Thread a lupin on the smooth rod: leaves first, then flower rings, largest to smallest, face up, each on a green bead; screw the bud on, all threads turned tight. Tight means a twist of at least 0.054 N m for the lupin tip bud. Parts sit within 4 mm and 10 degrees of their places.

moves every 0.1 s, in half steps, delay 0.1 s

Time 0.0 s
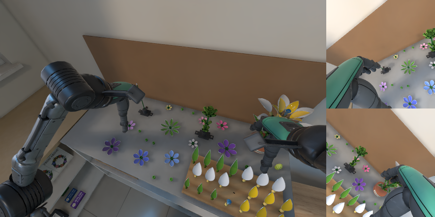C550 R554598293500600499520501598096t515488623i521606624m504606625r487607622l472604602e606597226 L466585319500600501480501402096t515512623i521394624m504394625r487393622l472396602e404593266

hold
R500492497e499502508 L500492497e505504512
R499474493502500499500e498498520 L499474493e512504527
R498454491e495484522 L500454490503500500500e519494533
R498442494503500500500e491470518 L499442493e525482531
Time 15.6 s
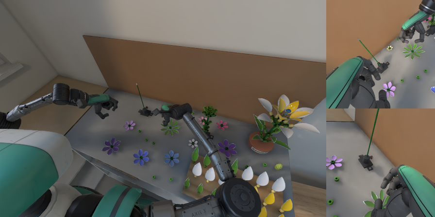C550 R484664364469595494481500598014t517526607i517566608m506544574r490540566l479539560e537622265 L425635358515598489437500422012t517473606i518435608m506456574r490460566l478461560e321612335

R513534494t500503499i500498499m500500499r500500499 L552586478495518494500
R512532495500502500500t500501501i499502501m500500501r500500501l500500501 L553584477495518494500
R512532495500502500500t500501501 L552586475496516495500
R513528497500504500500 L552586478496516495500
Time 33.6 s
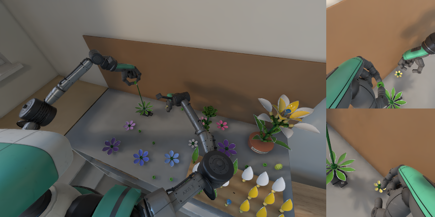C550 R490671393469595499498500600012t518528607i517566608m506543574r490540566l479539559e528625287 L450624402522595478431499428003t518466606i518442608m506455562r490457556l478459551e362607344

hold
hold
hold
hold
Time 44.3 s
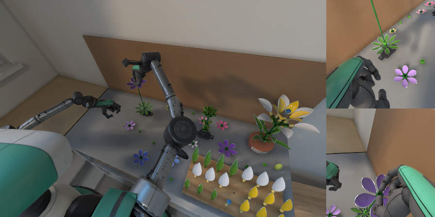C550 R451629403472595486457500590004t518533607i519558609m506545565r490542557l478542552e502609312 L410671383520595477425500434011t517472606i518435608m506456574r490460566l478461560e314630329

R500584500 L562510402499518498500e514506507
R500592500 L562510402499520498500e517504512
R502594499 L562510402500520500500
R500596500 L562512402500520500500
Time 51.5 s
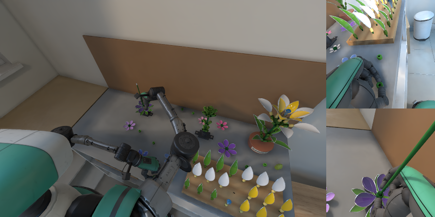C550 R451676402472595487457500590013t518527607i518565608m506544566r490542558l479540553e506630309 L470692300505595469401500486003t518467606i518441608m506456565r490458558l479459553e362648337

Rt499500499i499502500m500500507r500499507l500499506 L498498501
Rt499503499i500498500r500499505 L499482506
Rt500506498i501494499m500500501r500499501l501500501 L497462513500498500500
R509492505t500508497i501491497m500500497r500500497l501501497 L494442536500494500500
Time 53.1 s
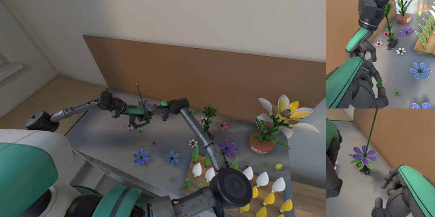C550 R486662367473596496482500598011t518528606i517566608m506544574r490540566l478539560e536621267 L459648355515595473413500451003t518467606i519441608m506456565r490458558l479459553e349625344

R573484406499518498500 L480434592500482500500
R574484408499518498500 L481434593500482500500
R579486410499518498500 L481434593501482502500
R582488414499518498500 L484438594501482502500
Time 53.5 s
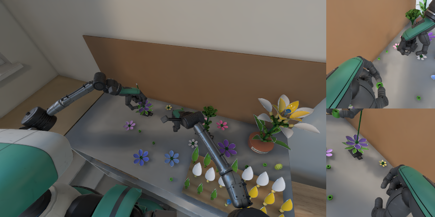C550 R499660350474596499494499600011t518528606i517566608m506544574r490540566l478539560e538617249 L455636371518595474419500441003t518467606i519441608m506456565r490458558l479459553e351620344

R587488421499516498500 L483440596502482499500t500497498i501505497m500499500r500500499l500499500
R595490433498514501500e479482414 L484452601502482499500t500496498i501506497m500499499l500499499
R605492445498514504500 L486462602502484499500t500495498i501507497r500500498
R612498463499512506500 L490484586501488502500t500495497i501508496m500500498r500499498
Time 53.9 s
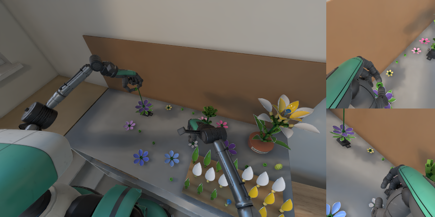C550 R518657335474596502505500600012t518528606i517566608m506544574r490540566l478539560e535611228 L452625391521595477427500432003t518467606i519441608m506455564r490458557l478459552e357613345

R614506479499510506500 L495500563501490502500t500494497l500500499e533480496
R611522497500508503500 L498506535e516488497
R604540510500506503500 Lt500495497
R591564510500506503500 L500500503t499497498i501505497
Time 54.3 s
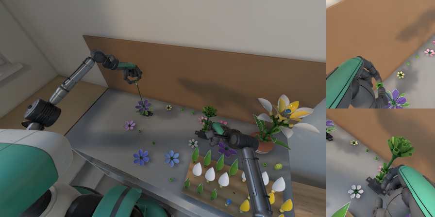C550 R543661332470595504512500599012t518528606i517566608m506544574r490540566l478539560e534612225 L451624403522595478431499428003t518467606i518442608m506455563r490457556l478459551e364608344

R578582503500508500500 Lt499498499i501504498m500500501
R568592491500510500500 Lr500501501l501500501
R559594480500510500500 Lm500500502
R548580476502508499500 Lr500501501
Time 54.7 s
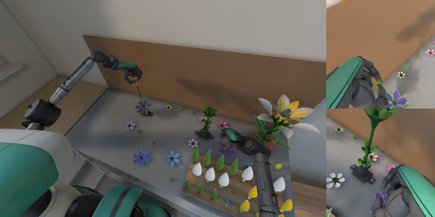C550 R557679331469595505518500598012t518528606i517566608m506544574r490540566l478539560e536614230 L451624403522595478431500428003t517467606i519441608m506455564r490458557l478459552e364608344

R535560479502506499500
R518532488
R506512495
hold
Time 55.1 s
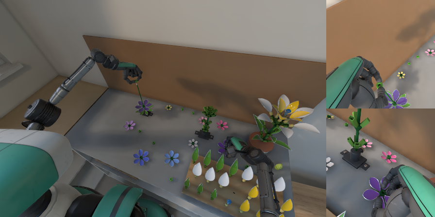C550 R562687328469595507520500598012t518528606i517566608m506544574r490540566l478539560e536615231 L451624403522595478431500428003t517467606i519441608m506455565r490458557l479459552e364608344

hold
hold
R500498500
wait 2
R507508512 L500508497
R516516523 L500516497
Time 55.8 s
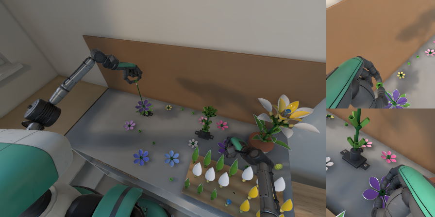C550 R562687328470595507520500598012t518528606i517566608m506544574r490540566l478539560e536615231 L451624403522595478431500428003t517467606i519441608m506455565r490458557l479459552e364608344

R514524520 L500522500
R508522509t500503500i500497500 L501524502
Rt500505500i501495500 L500538500
R502502499 L499556498t501498499r500500501l500500501
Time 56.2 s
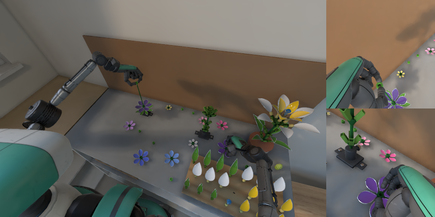C550 R564691331469595506520500598011t518529606i517565608m506544574r490540566l478539560e537617236 L451628403522595478431500428003t517467606i519442608m506455565r490458557l479459552e363611344

R500500500499502498500i501495500 L500576500
R500500500i500495500 L500588500
R500498500500500500500t500501500i500495500 L500592500e483544498
Rt500499499i500499499 L500592500e485542497
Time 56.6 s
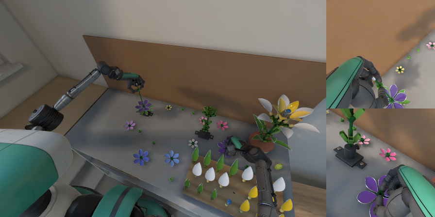C550 R565692331470595506521500598004t518533607i518559608m506544574r490540566l478539560e537617236 L451642403522595478431500428003t518467607i519442608m506455565r490458558l478459553e360619345

Rt501503497i501497497m500500498r500500498l501500498 L500592500e489542496
Rt501506496i501495496m500500497r500500497 L500592500e492544494
Rt501507497i501494497m500500497r500500497l501500497 L500584500e495538491
Rt500507497i501492497m500500497r500500497 L499572498e496532493
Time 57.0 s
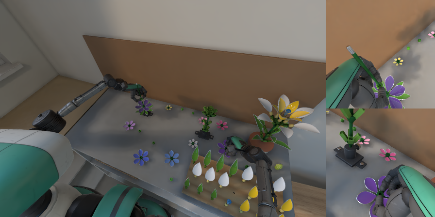C550 R565692331470595506521500598003t518533606i518559607m506544572r490540564l479539558e537617236 L451661403522595478430500428003t518467607i519442608m506455565r490458558l478459553e358627344

Rt500506497i501493497m500500497r500500497l501500497 L500552497502498499500
Rt500504498i501495498m500500497r500500497 L500532500
Rt500503498i501496498m500500497r500500497l500500498 L500514500
Rm500500497l500501498
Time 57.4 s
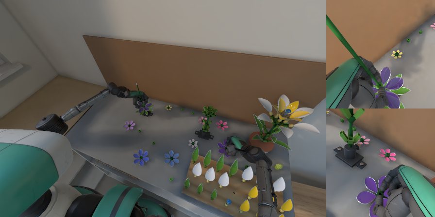C550 R565691331470595506521500598003t518533606i518559608m506544568r490540560l479539555e537617236 L451673403523595479431500428003t518467607i519442608m506455565r490458558l478459553e357633343

Rr500501498
Rm500501499l500501499
hold
R497490500r499502499l500501500 Lt500499499i500502499
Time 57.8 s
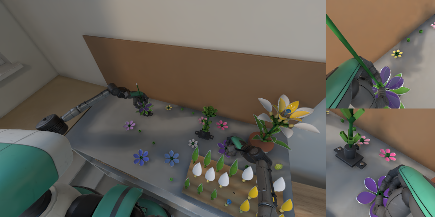C550 R565691331470595506521500598004t518533606i519559608m506544565r490541558l479540553e537617236 L451673402523595479431500428003t518467607i519442608m506455565r490458558l478459553e357633343

R490470500 Lt499500500i500501500
R477444501500502500500 Lt500501500i500499500
R458426503 Lt500502500i500498500
R450414505500502500500 L495494504t500503500i500497500
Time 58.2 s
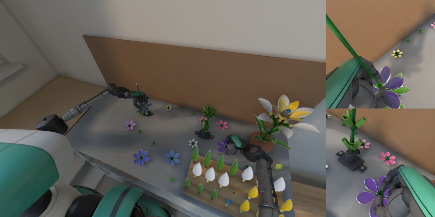C550 R563686331470595507521500598004t518533606i519559608m506545565r490542558l478541553e537615234 L451673402523595479431500428004t518468607i518441608m506455565r490458558l478459553e357633343

R447406508500502500500t500504498i501495498m500500499l500500499 L487482513t500503500i500497500
R444404502t500505497i501494497m500500498r500500499e492494471 L470472517t500504500i499495500m500501504r500500502l500501502
R437408495t500506497e489494468 L450474512t500502500m500500506l500502503
R426418486500502500500i501493496r500501499 L429482496m500500506l500501502
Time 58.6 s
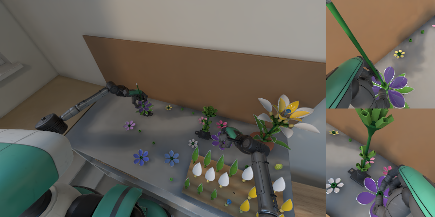C550 R552668333470595507523500597004t518533606i519559608m506545564r490542557l478541552e535612227 L448671404522595479431500428010t518471606i518437608m506456566r490458559l478459553e356631343

R413436479t500507496i501492495m500500499r500501499l500501499 L412492474m500500505r500500502l500500502
R403446486i501492496 L400498458
R400452502 L397504450m500500502r500500502l501500502e388506468
R403454523 L411508454r500500502
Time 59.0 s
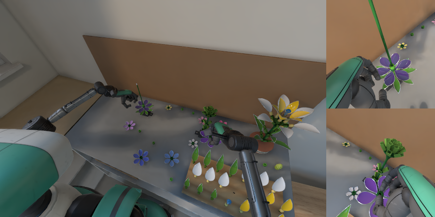C550 R535654330471595508524500597004t518533607i518559608m507545563r490543556l478542551e532610219 L432669401523595480431501427012t518472607i517434608m506456573r490458561l478460556e339633341

R406456541 L434510464497502500500m500500501r500500502l500500502
R411458552500498503500 L461506478r500500502l500500502
R416460561 L481504490
R418462567501496502500 Lr500501501
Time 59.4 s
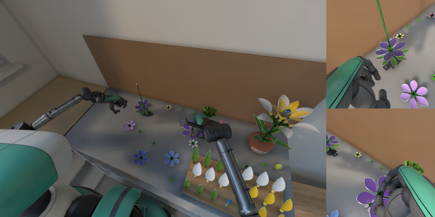C550 R514644338470595507523500597004t518533607i518559608m507545563r490543556l478542551e536611230 L417670393523595479431501428012t518472607i517434608m506456574r490458564l478460559e323634334

R419462569t500506497i501493496 Lr500501501l501501501
R421464570500498500500t500504498i501495497
R420464573500498500500t500503498i501496498m500500501e502516620 Lr500501501
R422468575r500499501l501499501
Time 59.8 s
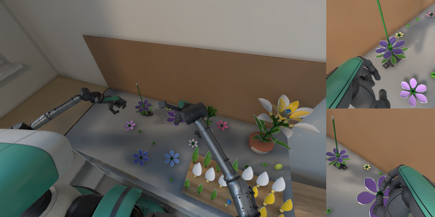C550 R498636353470595506521500598004t518533607i518558608m507545563r490543556l478542551e538616253 L417670393523595479431500428012t518472607i517434608m506456574r490459565l479461560e323634334

R422468575m500500502
R423470576500498500500
R424470578
R424474578
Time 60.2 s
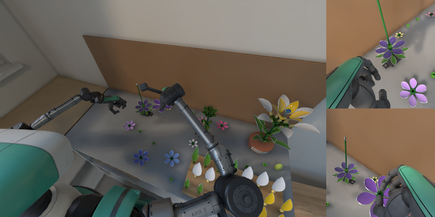C550 R482630368470595505520501598004t518533607i519559608m506545565r490542557l478541552e533616277 L417670393522595479431500428012t518472607i517434608m506456574r490460566l479461560e323634334

R424476578i501495497
R425476579t500504498m500500499e441480592
R425478582501498502500t500505497i501494496r500501499e436476583
R427480581t500506497i501493497m500500498l500501499
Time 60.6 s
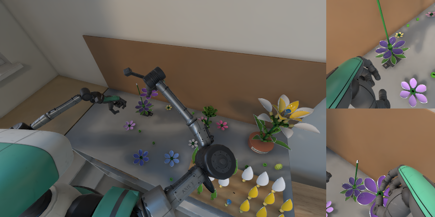C550 R467625385470595505520501598004t518533607i519558608m506545564r490542557l478541552e521613296 L417670393522595478431500428012t518472607i517434608m506456574r490460566l479461560e323634334

R428486580t500507496i501492496
R438496569 L502500499
R455506552
R474510532
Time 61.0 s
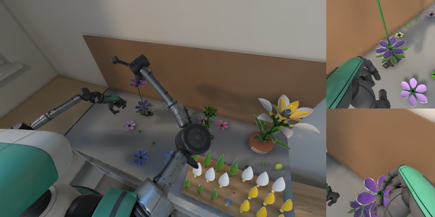C550 R455623399469595504519501598004t518533607i518558608m507545563r490543556l478542551e510610307 L417670393523595478431500428012t518472607i517434608m506456574r490460566l479461560e323634334

R492506512
R500502503t500505498i501494497r500500499
Rt500503499i501496498
Rt500503498m500500501r500500501l501499501
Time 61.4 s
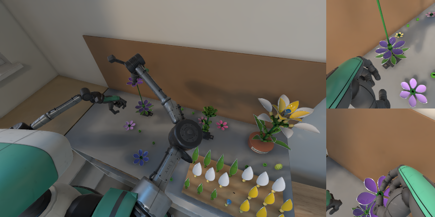C550 R451625403469595505519501598004t517533607i518558608m507545563r490543556l478542551e506610310 L417670393523595478431500428012t518472607i517434608m506456574r490460566l479461560e323634334

R500500500502500499500
Rm500500502
R500502497
R500510497
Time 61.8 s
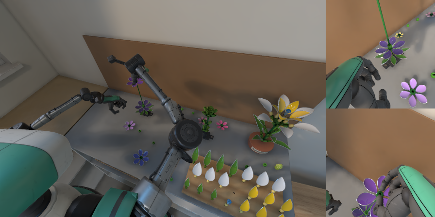C550 R451625403470595506519500598004t517533607i519558608m506545564r490543557l479541552e506610310 L417670393523595478431500428012t518472607i517434608m506456574r490460566l479461560e323634334

R500518500
R500520500
R500528500
R500546500t500504498i501495497
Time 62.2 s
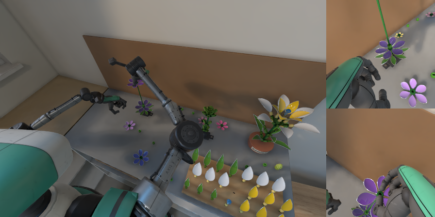C550 R451628403470595506519500598004t518533607i519558608m506545565r490543557l479541552e507613309 L417670393523595478431500428012t518472607i517434608m506456574r490460566l479461560e323634334

R500564500m500500499
R500578500e514530491
R500588500m500500498r500500499l500501499e512532490
R500588500
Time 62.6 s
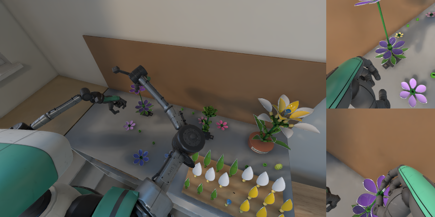C550 R451640403470595506519500598004t517533607i519558608m507545564r490543557l479541552e509617308 L417670393523595478431500428012t518472607i517434608m506456574r490460566l479461560e323634334

R500586500
R500590500t500505497
R500584500
R500572500
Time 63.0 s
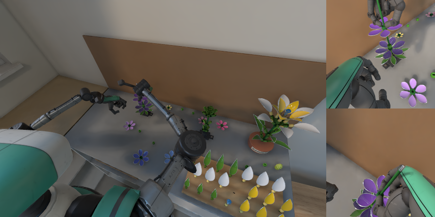C550 R451660403470595506519500598004t517533607i519558608m507545563r490543556l478542551e511627306 L417670393523595478431500428012t518472607i517434608m506456574r490460566l479461560e323633334

R500554500
R500538500e500510497
R500520500
R500508500
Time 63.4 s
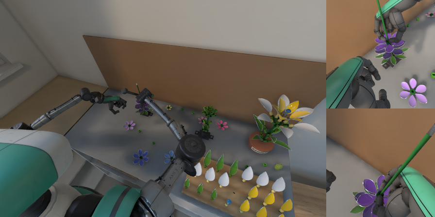C550 R451670402470595506519500598004t517533607i519558608m507545563r490543556l478542551e511630305 L417670393523595478431500428012t518472607i517434608m506456574r490460566l479461560e323633334

hold
Rt500504498
Rt501505498i501494497
Rt500504498i500495498 L500500497
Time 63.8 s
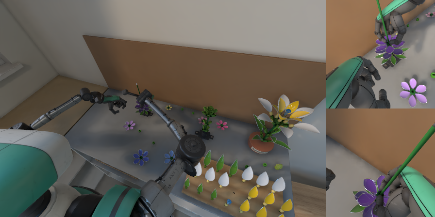C550 R451671402470595506519500598004t517533606i519558608m507545563r490543556l478542551e511630305 L417670393523595478431500428012t518472607i517434608m506456574r490460566l479461560e323633334

Rt500501499i500498499 L508502481500506500500
Rt500499500i500501500 L517506458500512500500
Rt500498500i500502500 L529510432500518500500
R502498499t500497500i500503500 L537514413500524500500
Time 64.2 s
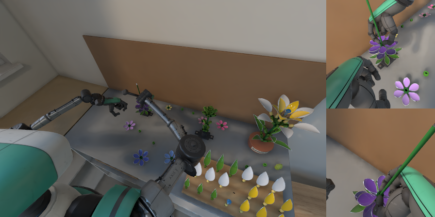C550 R451671402470595506519500598005t517532606i519559608m507545563r490543556l478542551e511630305 L420671385521595477426500433012t518472607i517434608m506456574r490460566l479461560e322635333

R513486497t500497501i500503500 L541516402500526500500
R527476496500502500500t500496500i500506500m500500502r500499501l500499501 L541516399500528500500e502508499
R553472492500510503500t500498500i499504500m500499506r500498504l500500503 L543514398500528500500e506506501
R574478489500518503500r500499504l500499504 L543514398500528500500e511510504
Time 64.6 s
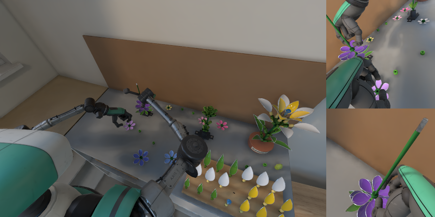C550 R457668402470595507521500598012t517528607i518565608m507544565r490542558l478541552e514629303 L428675365516595474414500449012t518472607i517434608m506456574r490460566l479461560e322637333

R585490487501526504500m500500506r500497504l501497504 L544516399500526500500e517514504
R581504488501532504500m500500506r500499505l501498504 L544518399498526501500
R575512490501536504500l500499504 L542516400499528498500
R570518491503536503500r500501503 L541520399499528498500
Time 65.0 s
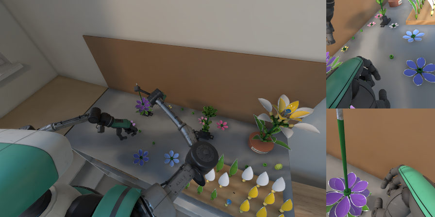C550 R473667399469594514541500591012t517528607i518565608m507544573r490540564l479539558e520629296 L437678344511595471406500466012t518472607i517434608m506456574r490460566l479461560e327640334

R570520491503536503500l500500502 L540520400500528500500
R569522493503536503500r500500501e517502476 L539516406500526500500
R569522493503536503500e515500480 L532514425500520500500
R568522491503536503500 L522508445500514500500
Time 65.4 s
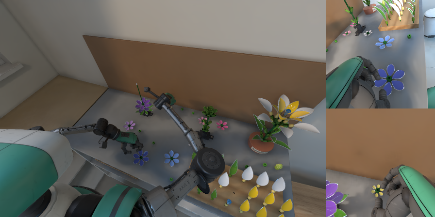C550 R487671398472593523563500578012t517528607i518565608m507544574r490540565l478539560e524630291 L445682326506595470402500483012t518472607i517434608m506456574r490460566l479461560e334644335

R568526488503536503500 L511506473
R568524491503536503500 L504500492
R569524493503536503500
R568524491503536503500
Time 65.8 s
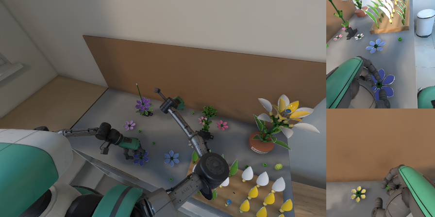C550 R502677397477592532580500559012t517528607i518565608m507544574r490540566l478539560e526632287 L446683322505595470401500485012t518472607i517434608m506456574r490460566l479461560e336645336

R569524490504536502500
R569524490504536502500e505502491
R570524491504536502500
R566520492504534502500
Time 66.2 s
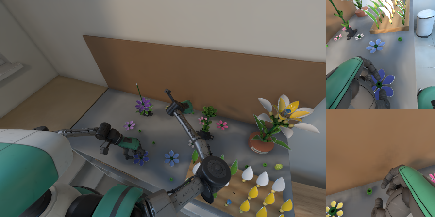C550 R516681395484591539593500537012t517528607i518565608m507544574r490540566l478539560e527633285 L446683322505595470401500485012t518472607i517434608m506456574r490460566l479461560e336645336

R552518494503528500500
R539512497502520499500
R520508499
R507502499500504500500
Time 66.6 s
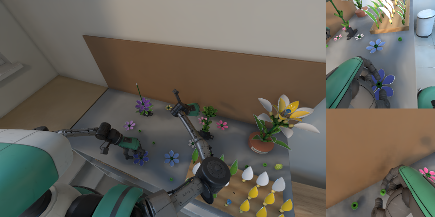C550 R525684394490590542597500523012t517528607i518565608m507544574r490540566l478539560e527634285 L446683322505595470401500485012t518472607i517434608m506456574r490460566l479461560e336645336

hold
hold
hold
R510512500
R521524501
